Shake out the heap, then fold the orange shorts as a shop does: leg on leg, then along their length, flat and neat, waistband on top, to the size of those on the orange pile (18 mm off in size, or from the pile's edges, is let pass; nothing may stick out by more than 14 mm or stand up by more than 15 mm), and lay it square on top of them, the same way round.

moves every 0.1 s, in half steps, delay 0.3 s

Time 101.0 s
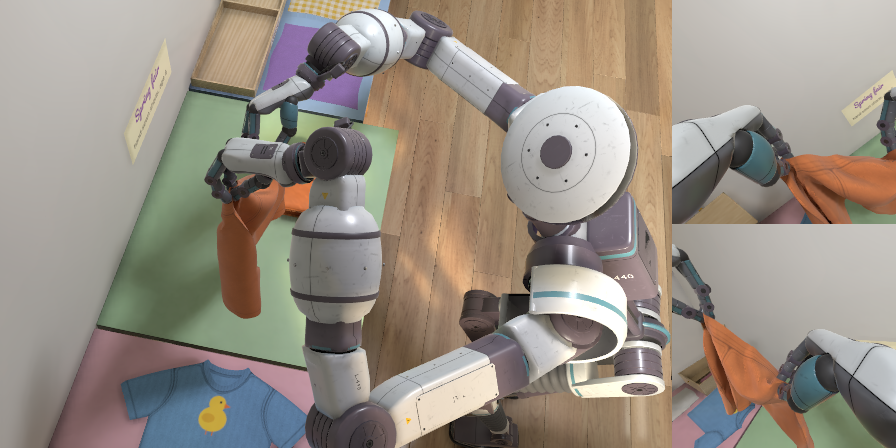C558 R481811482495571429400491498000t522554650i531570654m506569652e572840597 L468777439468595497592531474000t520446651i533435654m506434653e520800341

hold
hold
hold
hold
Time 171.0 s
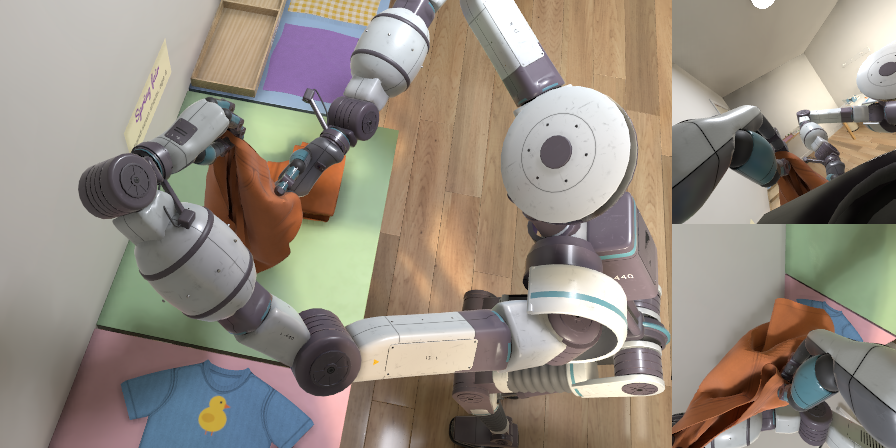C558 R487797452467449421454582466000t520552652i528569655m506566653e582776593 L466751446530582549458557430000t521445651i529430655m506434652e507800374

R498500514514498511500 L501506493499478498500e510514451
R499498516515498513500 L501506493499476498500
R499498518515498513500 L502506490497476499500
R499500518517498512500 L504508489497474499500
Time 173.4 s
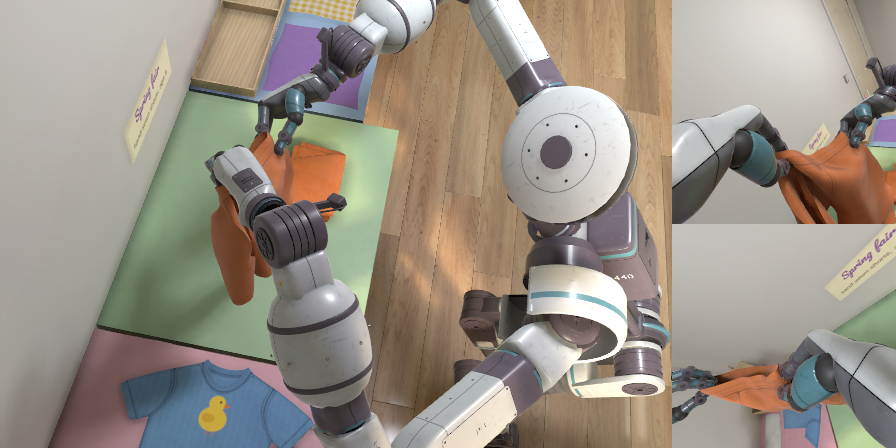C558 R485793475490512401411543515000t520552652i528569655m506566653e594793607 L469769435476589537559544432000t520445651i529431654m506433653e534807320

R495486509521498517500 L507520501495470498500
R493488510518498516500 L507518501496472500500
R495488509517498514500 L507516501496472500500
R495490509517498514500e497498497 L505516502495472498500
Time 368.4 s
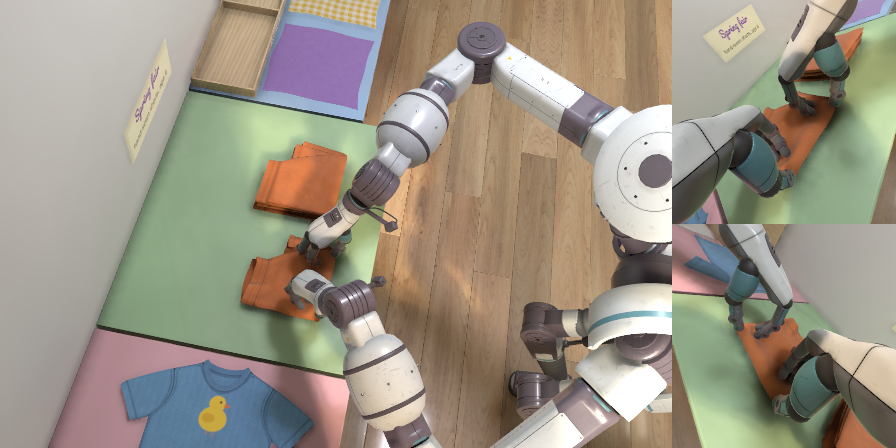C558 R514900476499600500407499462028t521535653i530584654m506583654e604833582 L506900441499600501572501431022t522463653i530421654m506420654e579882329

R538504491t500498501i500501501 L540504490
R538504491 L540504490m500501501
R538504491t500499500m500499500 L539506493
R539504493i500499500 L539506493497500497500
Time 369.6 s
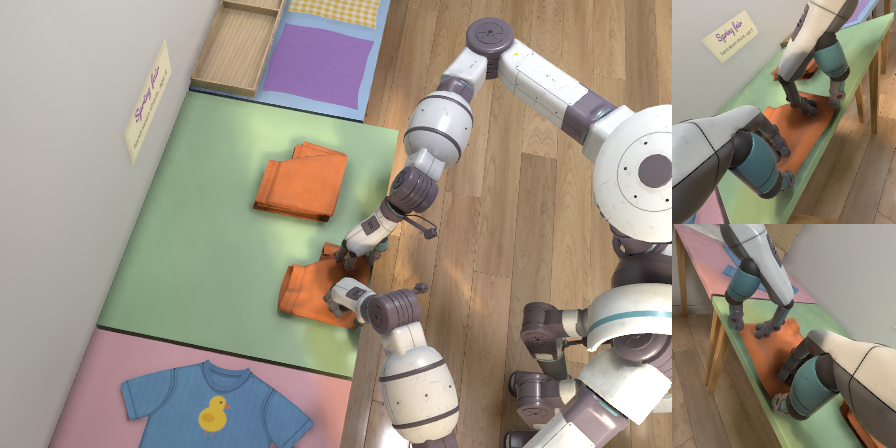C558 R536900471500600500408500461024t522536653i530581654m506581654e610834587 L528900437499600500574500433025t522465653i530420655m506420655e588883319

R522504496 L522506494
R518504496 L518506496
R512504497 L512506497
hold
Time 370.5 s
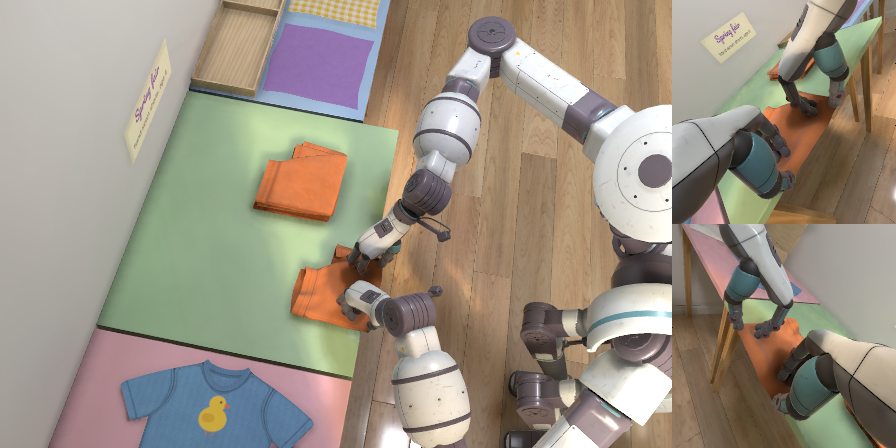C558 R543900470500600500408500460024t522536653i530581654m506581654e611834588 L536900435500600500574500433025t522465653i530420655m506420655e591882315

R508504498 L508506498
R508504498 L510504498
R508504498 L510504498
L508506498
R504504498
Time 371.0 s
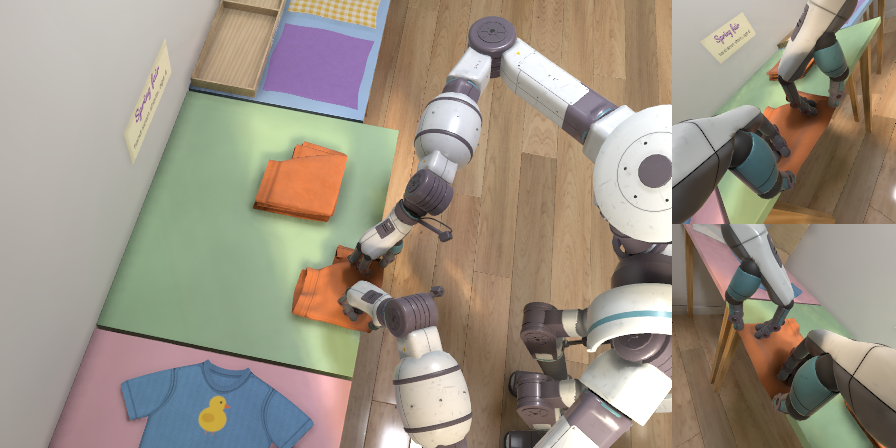C558 R544900470500600500408500460024t522536653i530581654m506581654e612835588 L536900435500600500574500433025t522465653i530420655m506420655e591882315

hold
L502504499
hold
hold
Lt500501501i500498500m500497500
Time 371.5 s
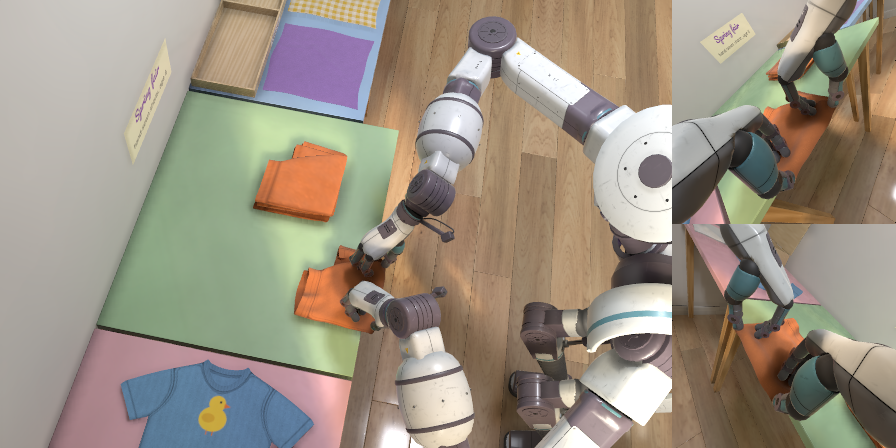C558 R545900469500600500408500460024t522536653i530581654m506581654e612835588 L538900435500600500574500433024t522465653i530420655m506420655e592882314

R502494499 L500496500t500503500i500495499m500495499
R502478499t500498500i500501500m500501500 L500480500t500502500i500495499m500495499
R500468500500500500500t500496500i500502500m500503500e499474503 L500468500t500502500i500496499m500495500
R500468500499502503500t500495500i500503500m500504500e503478505 L500464500501498502500i500498500m500498500
R503476501497502508500t500497500 L500472500505498506500t500502500
R503482501495504513500t500498500i500502500m500502500 L500480500510498511500t500501500m500501500
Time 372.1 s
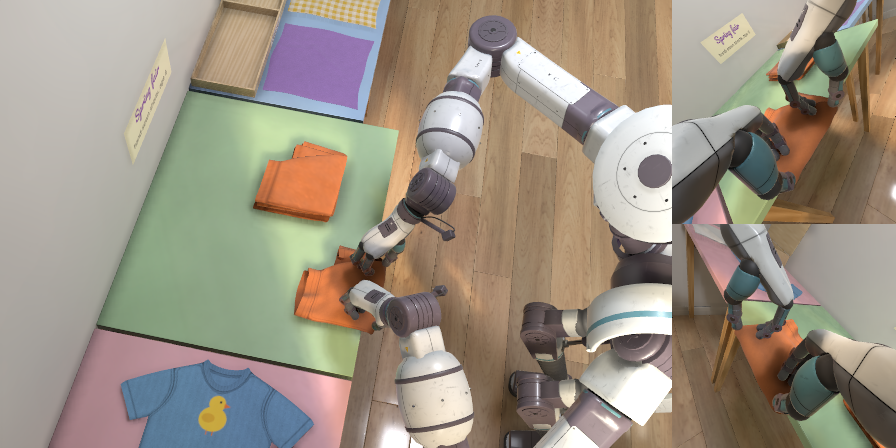C558 R545898469500600500408500460024t522536653i530581654m506581654e612834588 L538899435500600500574500432030t522467653i530417654m506416654e591882314

R502488504493506519500t500498500i500502500m500502500 L500486500513498514500t500501500m500500501
R499488503492506521500 L499488498514496516500t500501500
R499490503492506521500i500502500 L499490498515496517500t500502500i500499500m500499500
R499490503493506523500t500499500i500501500 L500490500516496519500
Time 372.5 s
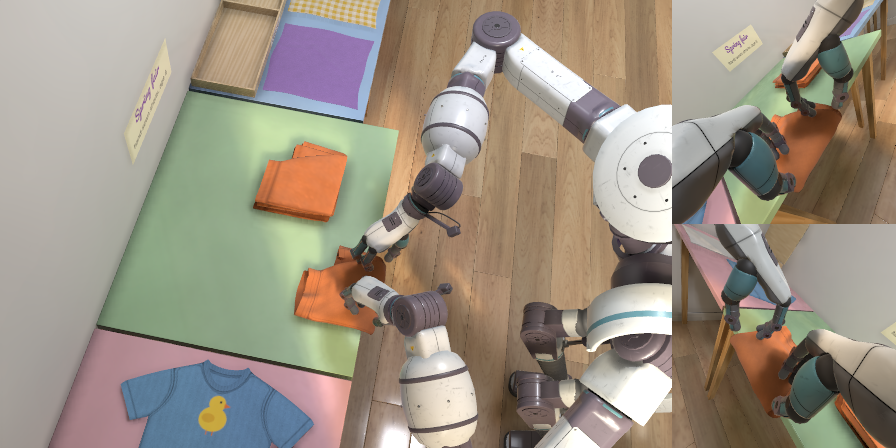C558 R545892469493600498408493462033t521531653i530584654m506585654e614832590 L538892435495600504574506434034t521469653i530415654m506415654e591880313

R497494503493506523500t500498500i500501500m500501500 L498492501516496521500i500498500m500498499
R497496503492506526500i500501500 L499494503518496520500m500499500
R495496504492506526500i500502500m500502500 L499496503518496520500t500502500m500498500
R497496503490506527500t500499500i500501500e526536508 L498496501519496522500
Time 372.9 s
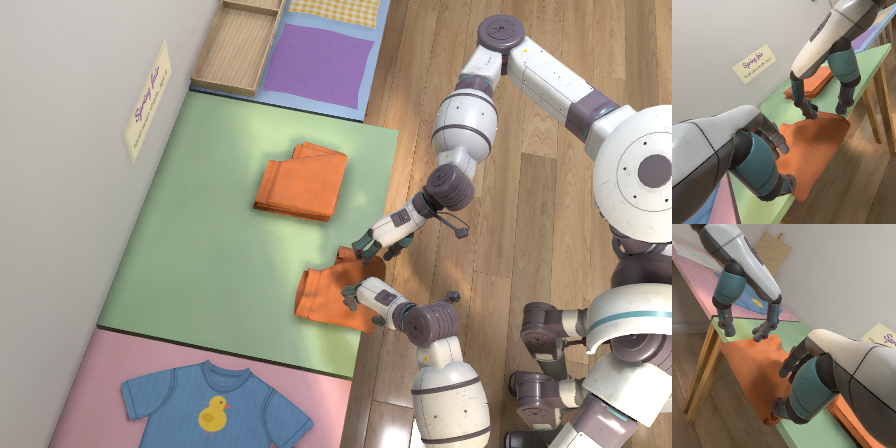C558 R544890470478597493409477467036t521530653i530586654m506586654e618837593 L537890435482597514574523437036t521471653i530414654m506414654e597881308

R497498503490508527500t500498500i500501500m500502500 L498498501517496523500i500499500m500498500
R501500502491508528500i500501500 L500500500518496525500
R501500502491508528500t500498500i500502500m500502500 L502500499520494524500t500502500i500498500
R503500501492508530500 L504500498520494524500m500499500
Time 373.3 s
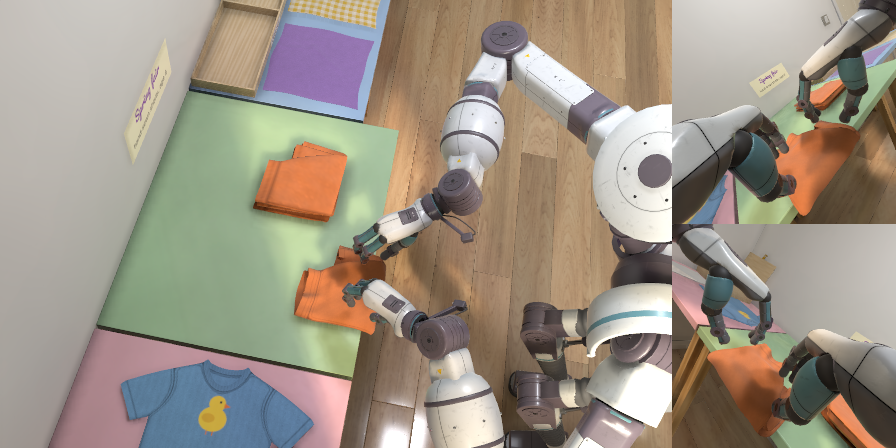C558 R543889470461591488413459473039t521528653i530588654m505588654e623844595 L536888436468591525571541443040t521472653i530412654m506412654e606885304

R506500499494508529500t500498500i500502500m500502500e518550496 L505500497518492525500t500502500i500498500m500498500e565548503
R508502498495510531500 L508500498517490527500
R508502498495510531500t500498500i500502500m500502500 L508500498517490527500t500502500i500498500m500498500
R512502497495510531500 L510502498517490527500
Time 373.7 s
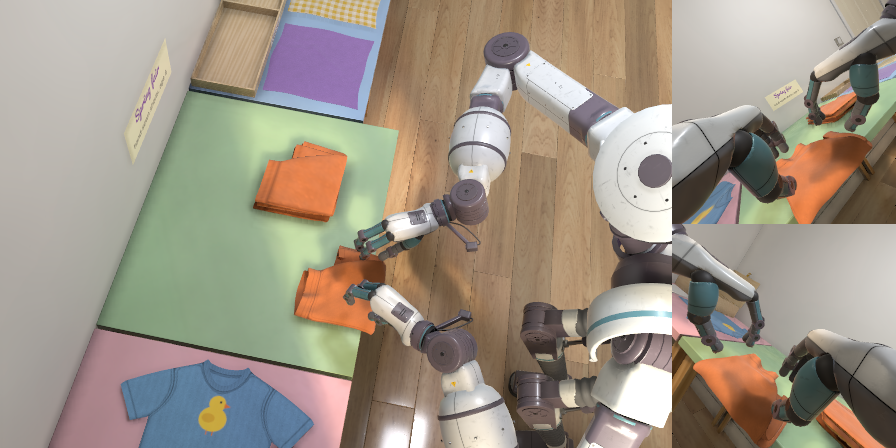C558 R542888471443581486422441480043t521526653i530590655m505590654e629854595 L536887437453581535565559452043t521474653i530410654m506410654e618891302

R514502496496510530500t500498500i500502500m500502500e513554485 L512502497517488527500t500503500i500498500m500498500
R515504495496510530500e511554482 L514504496516488526500
R514506496496510530500t500497500i500502500m500502500e511552482 L514504496516488526500t501503500i500498500m500498500
R514506496495510531500e510552480 L513506499516490526500
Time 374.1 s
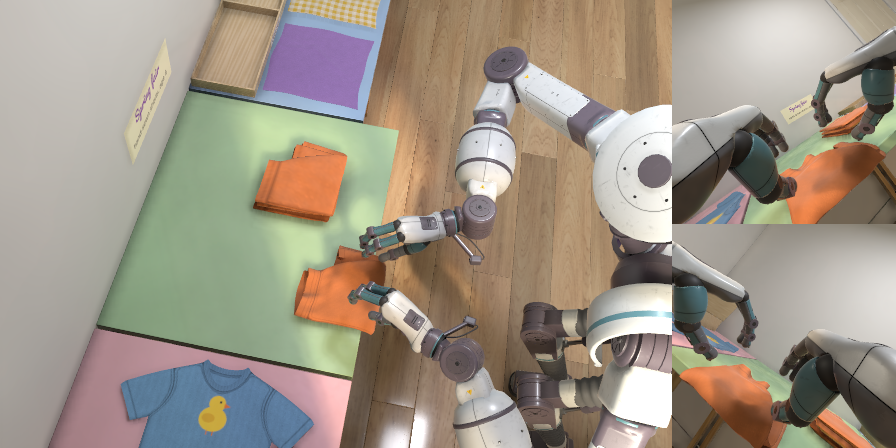C558 R544887470426567487435425488047t521525653i530592655m505592655e632865594 L537886436437566541555575463047t521475653i530408654m506408654e633904306

R520508495495508527500t500497500i500502500m500502500e510548480 L518510496513490523500t500502500i500497500m500498500
R528514494498508519500i500502500e509542482 L524514495508492518500
R532520492500506515500t501497500i500503500m500502500e510540484 L532518494507492515500t500503500i500497500m500497500
R535524490500506513500e512538483 L535524495508494512500m500498500
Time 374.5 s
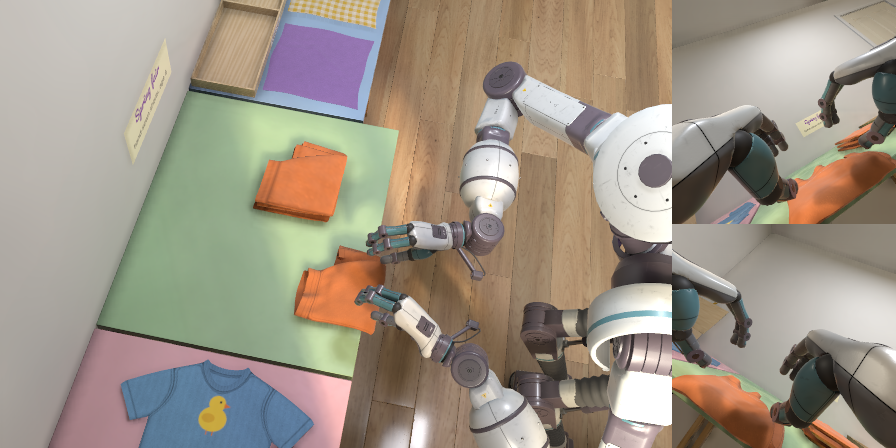C558 R546886470415552490449414494051t521522653i530594655m505594655e634875590 L539886436425552542545586475052t521478653i530406654m506406654e655920318

R534532493499506512500t500498500i500502500m500503500 L534530493507494510500t500503500i500498500m500497500
R528532494499506512500t500498500 L526532495504494509500
R518534496t500498500i500502500 L518534496503496505500t500502500i500498500
R509534496500502500500 L508534498500498500500
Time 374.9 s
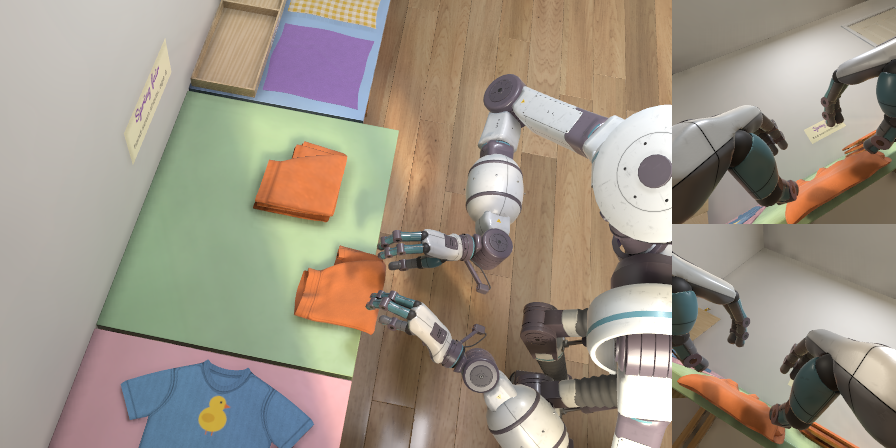C558 R553890468409540494460408498057t521519653i530597655m505597655e637883587 L546890434418540541536592482058t521481653i530403654m506403654e677930333

R504534498500500496500t500498500i500502500m500501500e503508497 L504534498i500498500m500499500
R502536499502500495500t500499500e501506497 L502536499498500496500t500501500
R501534502502500495500t500499500m500502500e504504498 L503534501497500495500t500501500m500499500
R503536501500500496500e505508497 L501532502497500495500m500499500
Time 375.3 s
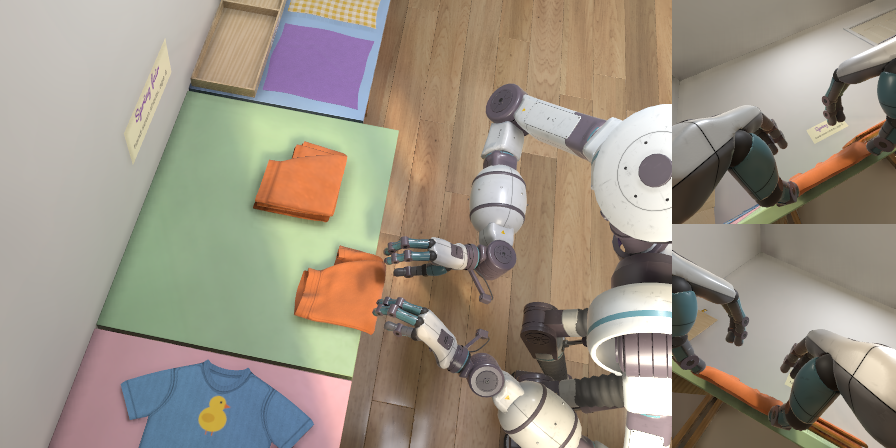C558 R556896468407537496463407499061t521517653i530599655m505599655e640889584 L549896434416537540534593484061t521483653i530401654m506401654e694932347

R502526499 L500526500t500501500
R500514500499500498500 L500516500
hold
L500500500
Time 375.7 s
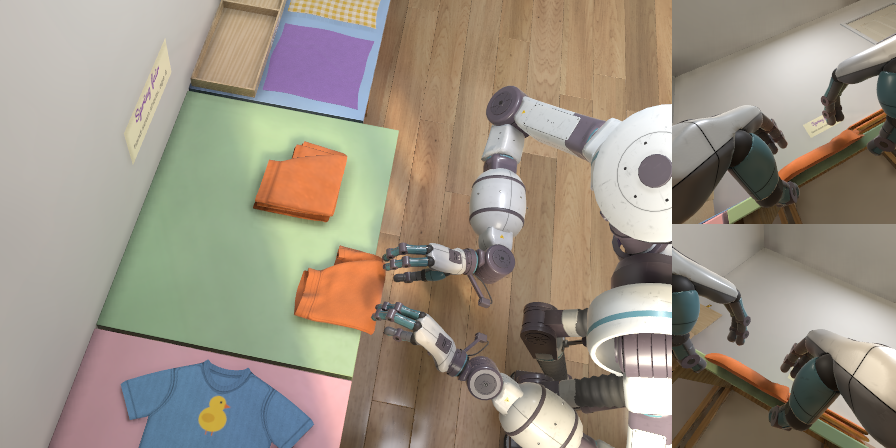C558 R556904468408540496460408498063t521516653i530600655m505600655e640890584 L550903434417540539536592483063t521483653i530400654m506400654e697932348

hold
Rm501499500
R496500500 L494500501
R489500501t500501500i500499500m500498500 L490500502t500499500i500501500m500501500
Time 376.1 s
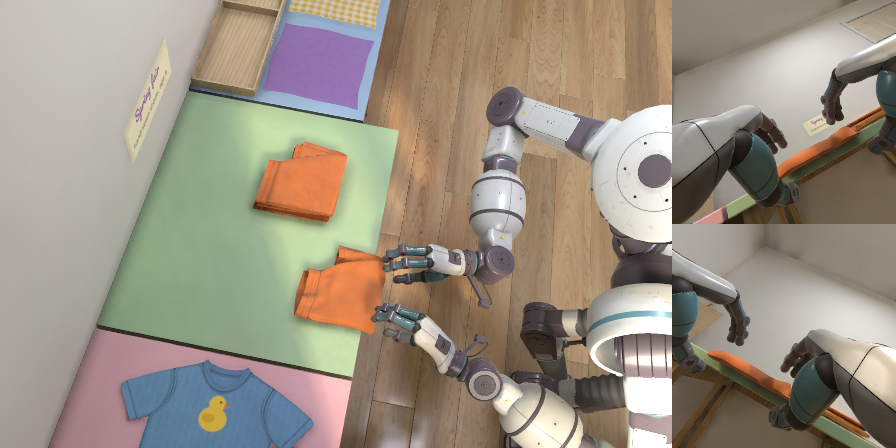C558 R556904468409540495460408498063t521516653i530600655m505601655e640890584 L550904434417540539536592482064t521484653i530400654m506400654e698933349

R483500501 L484500503t500496500i500502500
R480500500t500502500i500498500m500498500 L482500504t500498500i500501500
R480500500t500503500i500498500 L479500503t500497500i500501500m500501500
R480500500t500501500 L478502504t501494500i500504500m500503500
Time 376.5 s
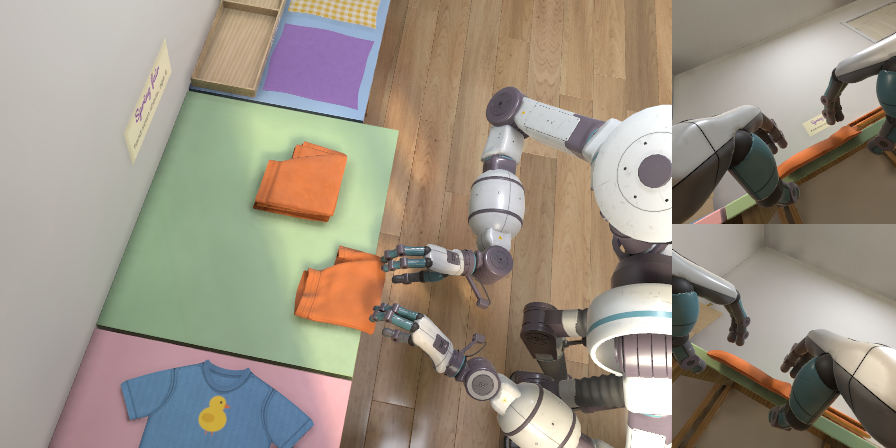C558 R555904468409540496460409499062t521517653i530599655m506599655e640890583 L548904434417540539536591483063t521484653i530401654m506400654e697933349

R478500501t500502500i500499500m500499500 L479502503t500501500i500500501m501500500
R478500501t500506500i500496500m500497500e486492498 L480500505t500497500i500503500m500502500
R483500501t500501500i500499500m500499500 L484500503t500502500i500501500
R487500501 L486500502i500501500
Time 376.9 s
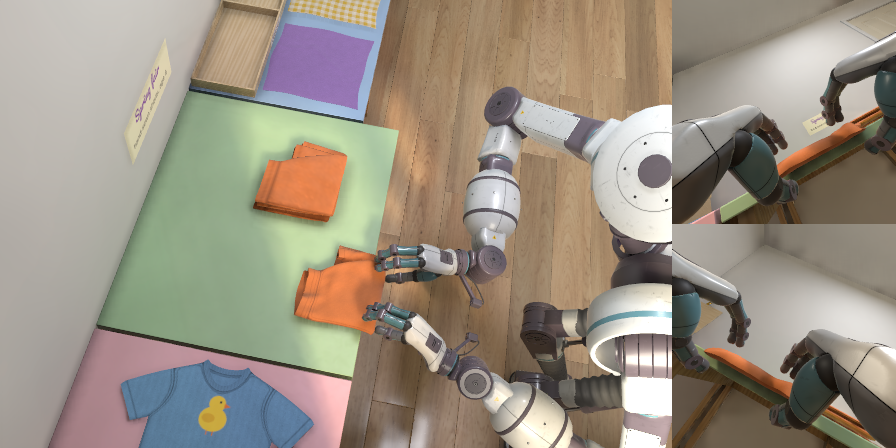C558 R551904468409540495460408498059t521519653i530597655m506598655e639890583 L544904435417540539536592483055t522479653i530404654m506402654e692934349

R494500501 L492500502
hold
hold
Rt500503500i500496500m500496500 Lt500497500i500504500m500503500
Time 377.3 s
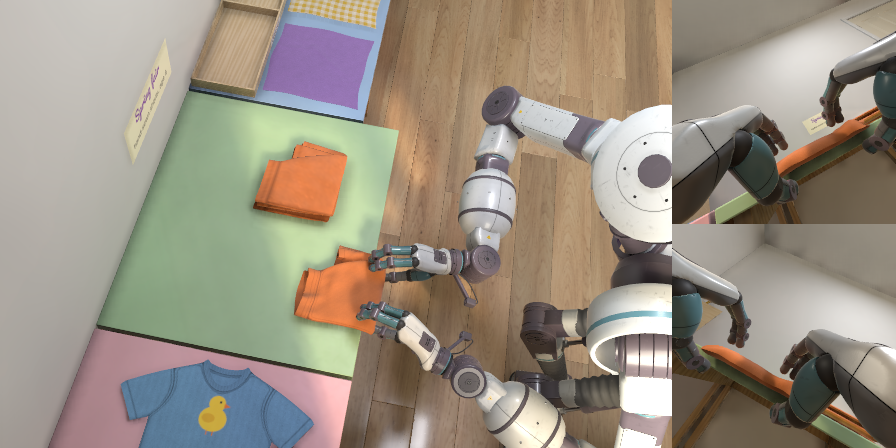C558 R547905468409540496460408498055t521520653i530596655m506596655e637889583 L541904435417540539536592483056t521480653i530404655m506404654e687935349

R500498500t500504500i500495500m500495500 Lt500495500i500506500m500505500
Rt500504500i500495500m500495500 Lm500505500
Rt500504500i500495500m500495500 Lt500496500i500506500m500505500
Rt500504500i500495500m500495500 Lt500497500i500506500m500505500
Rt500504500i500495500m500495500 Lt500497500i500506500m500505500
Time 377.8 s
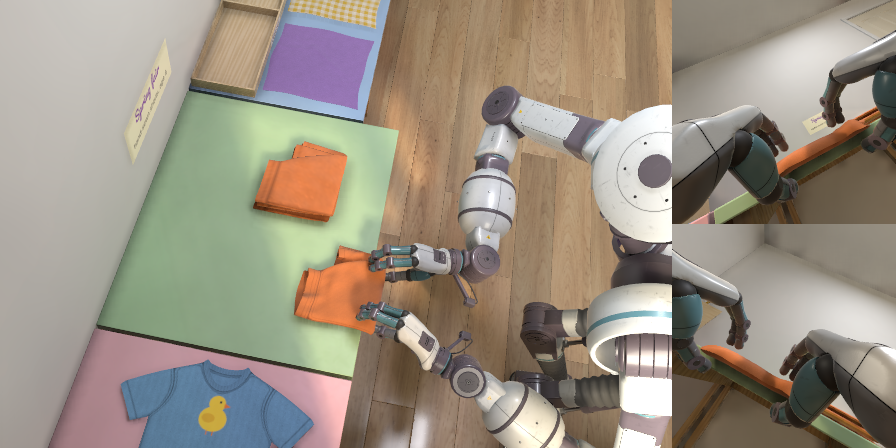C558 R547904468409540496460408498049t521523653i530592655m506592655e637889583 L541904435417540539536591482049t522477653i530409655m506407654e687935349

Rt500504500i500495500m500495500 Lt500497500i500506500m500505500
Rt500504500i500495500m500495500 Lt500496500i500506500m500505500
Rt500504500i500495500m500495500 Lt500496500i500506500m500505500
Rt500505500i500495500m500495500 Lt500496500i500506500m500505500
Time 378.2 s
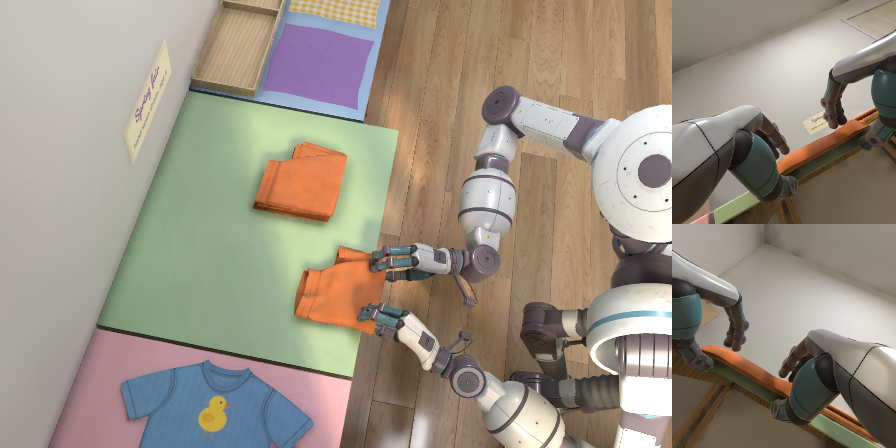C558 R547904468409540495460408498039t522527653i530586655m506586655e637889583 L541904435417540539536591483039t522473653i530416655m506413654e687935349

Rt500505500i500495500m500495500 Lt499496500i500506500m500505500
Rt500505500i500495500m500495500 Lt499496500i500506500m500505500
Rt500505500i500495500m500494500 Lt500495500i500506500m500505500
Rt500505500i500495500m500494500 Lt500495500i500507499m500505500
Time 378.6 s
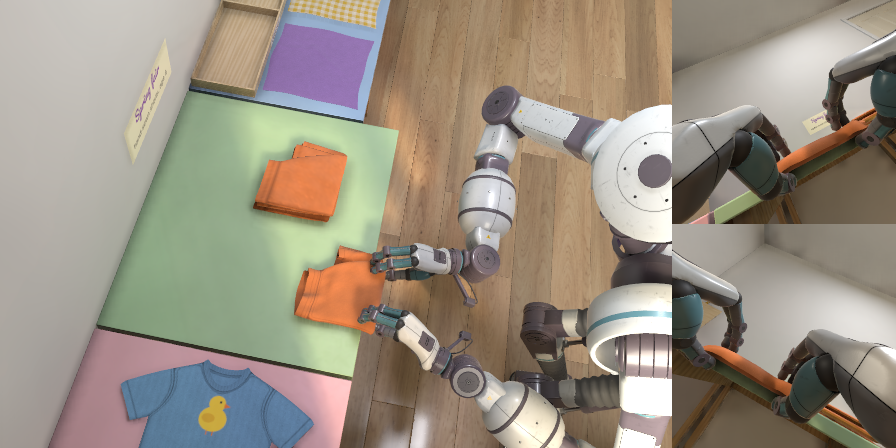C558 R547904468409540496460408498027t522532653i530580655m506580655e637889583 L541904435417540539536591483027t522469653i530423655m506420654e687935349

Rt500505500i500494500m500494500 Lt500495500i500507499m500505500
Rt500506500i500494500m500494500 Lt500495500i500507499m500505500
Rt499506499i500493499m500493499 Lt500494500i500506500m500505500
Rt499507499i500492499m500493499 L500500500t500494500i500507500m500505500
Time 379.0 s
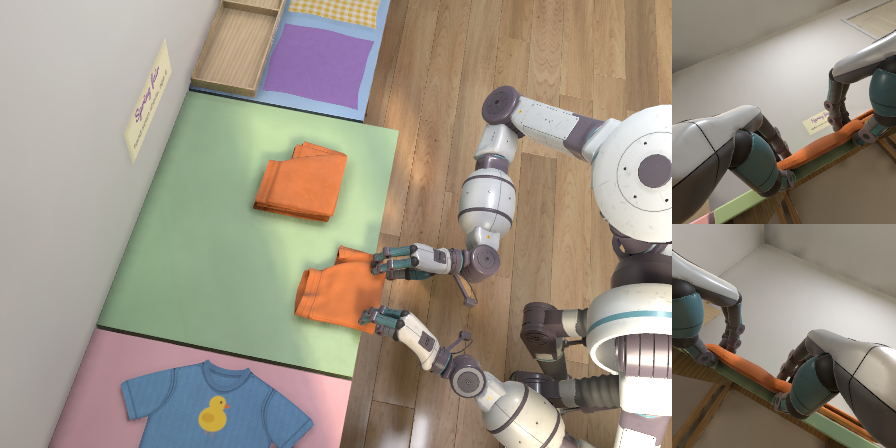C558 R547904468409540495460408498016t522537654i530574655m506574655e637889583 L541904435417540539536592483016t521464653i530430655m506426655e687935349

Rt500507499i500492499m500492498 Lt500493500i500503499m500506500
Rt500508498i500494498m500495498 Lt500497499i500502498m500506499
Rt502520494i499486495m500491496 Li499501499m500507499
Rt503531489i499479491m501487494 Lt500489497i499509497m500504498
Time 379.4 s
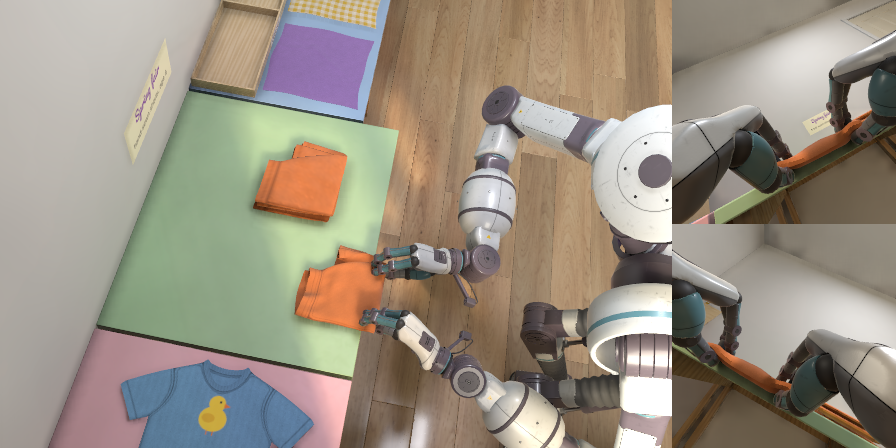C558 R548904468409540495460408498009t521541654i530570656m506570656e637889583 L541904435417540539536592483009t521461654i530432656m506431655e687935349

Rt503533487i498477490m501486493 Lt502477494i499516494m501507496
Lt503466489i499523491m501510494
Lt504464486i499525489m501511494
R498506501
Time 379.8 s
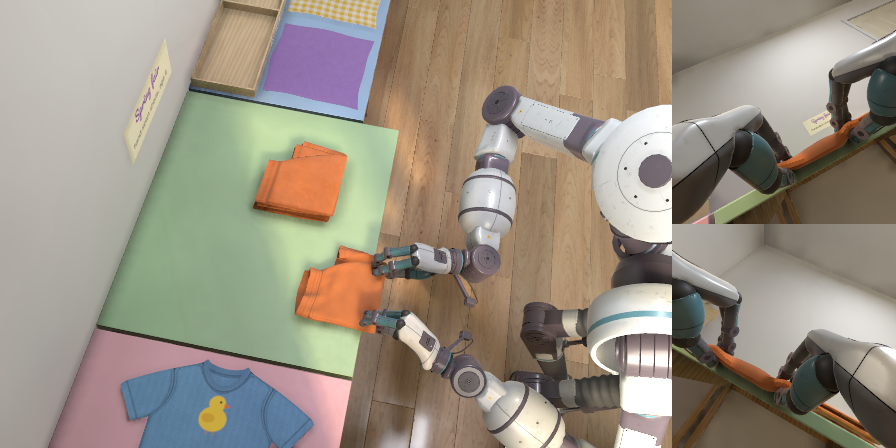C558 R548903468408540495460408499004t522545653i532568656m506569656e637889583 L541904436417540539536592483007t521462654i530435655m505434656e687935349

L497504499t504466487
R499504503
hold
hold
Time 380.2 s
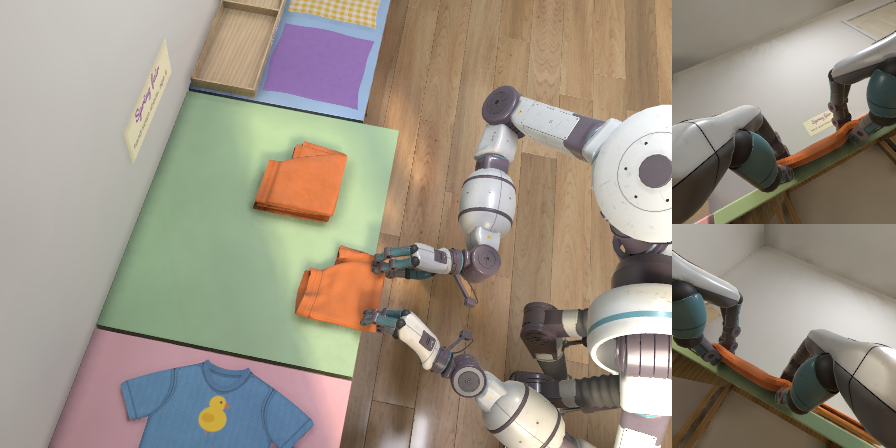C558 R548903468408540495460408498003t520545653i525569655m505569656e637889583 L541904436417540539536592483003t521458653i528433656m506435655e687935349

R498504501 L499504498
hold
R499502503 L497502499
hold
R499502503
hold
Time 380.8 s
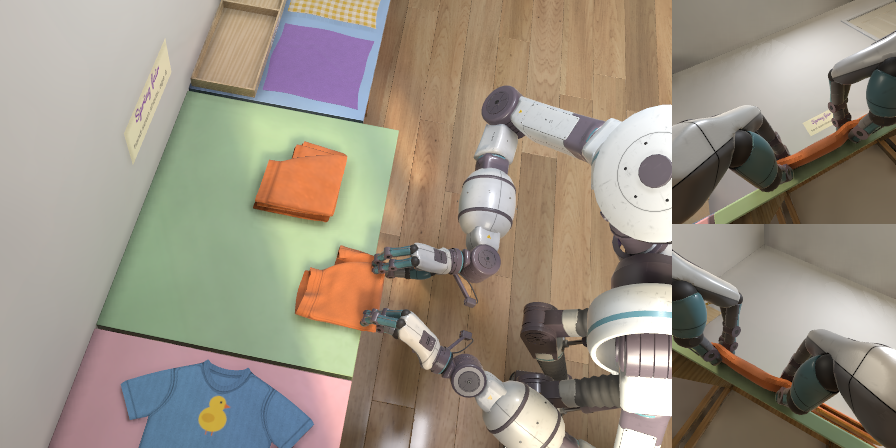C558 R548903468408540495460408498003t520545653i525569655m505568656e636889583 L541903436417540539536592483003t521457653i528433656m506435655e687935349

hold
R499502503 L499502498
hold
hold
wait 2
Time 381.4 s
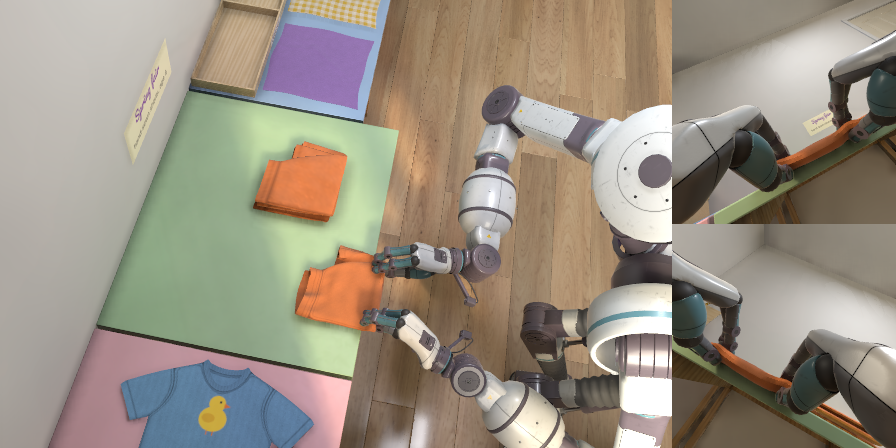C558 R547903468408540495460408498003t520545653i525569655m505568656e637889583 L541903436417540539536592483003t521457653i528434656m506435655e686935348

R495494503 L494496501499500498500
R488486503501500497500 L488488503
R485482505 L486482502
R485480505501500497500m502487494 L484478503499500498500
R485478507e489484505 L482474504499500498500i500526489e447492467
R483474506e487480506 L481474507499500498500t504469489i500524490m501510495
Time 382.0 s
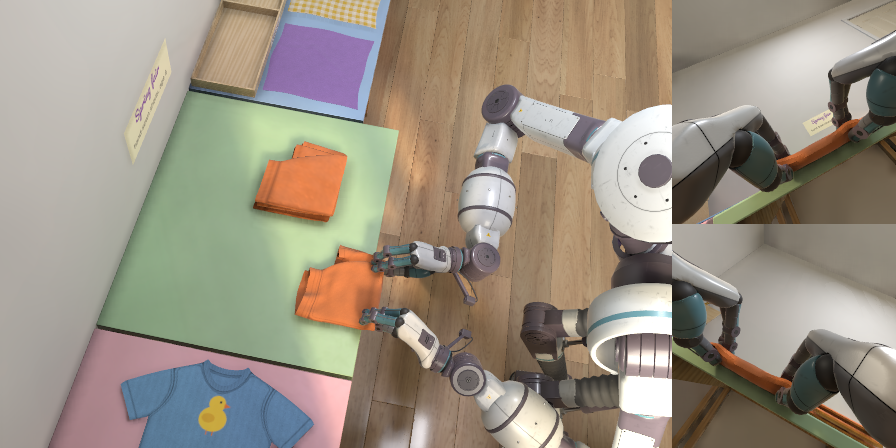C558 R547902468409541495459409498002t520545653i525569655m505568655e636888583 L540902436417541539537591483003t521457653i528434656m506435655e684935346

R481474507499500498500 L483474506499500498500t504468488i500525490
R481472507 L484474508499500498500t503469488i499524490
R482472508501500497500 L482474508t502475491i499519492m501508496
R482470508501500497500 L480472509499500498500t502482495i500514495m500505498
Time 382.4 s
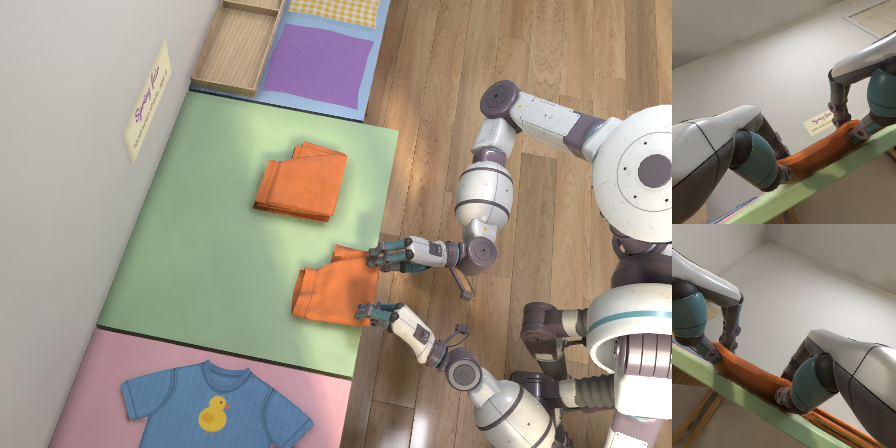C558 R543897469409542495458409498002t521545653i525569655m506567656e634885584 L537897437418542539538591482003t521458654i530435656m506435655e674934341

R480468509 L480468509498500496500
R478470510499502498500e486476509 L480468509
R476468511501502497500 L478468510499500498500t502481494i500516494m501506497
R475466514501500497500 L475468514499500498500t502482495
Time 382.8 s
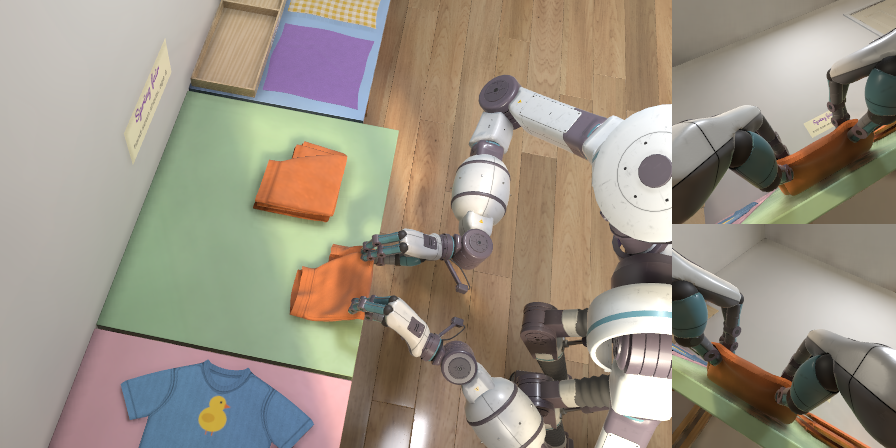C558 R539891471410543495457410498002t521545653i525569655m507567656e633881585 L533892439418543539539590482003t521458654i528434656m506435655e664932337

R476466515 L475464514
R474464516499500498500 L476464515497500499500i499515495e429482489
R474464514498500496500 L474464516498500496500e427480490
R473462517 L473464517498500496500t501480494i498516494e430482497
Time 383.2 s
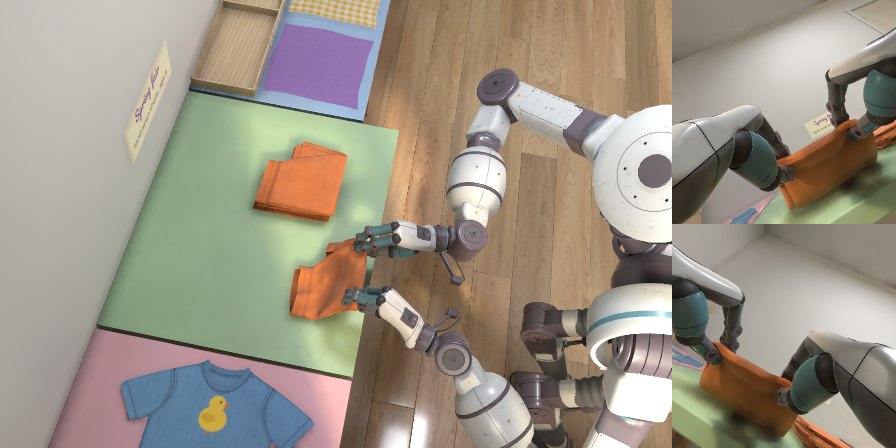C558 R535885473411545496455411498002t521545653i525569655m507567656e630877587 L528886441419545538541589481003t522458654i530434656m506435655e652930335

R475464518501500497500 L473464519t501481494i498514495e434486506
R474464521501500497500 L475462518499502498500e435486508
R474462521501500497500 L474462521498502496500e436484510
R476464520501500497500 L476464520t502479494i500515495e440484512
